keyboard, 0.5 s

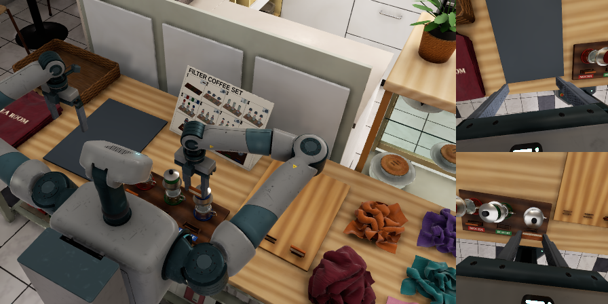R -67 1181 918, 1 100 0, 86 -1 -51, 55. L -551 1145 1199, 0 100 0, 89 0 -46, 128. Base. Camera 1381, 3 73 68, 100 -3 0

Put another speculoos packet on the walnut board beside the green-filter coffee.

R> a93 f54 w25 x3
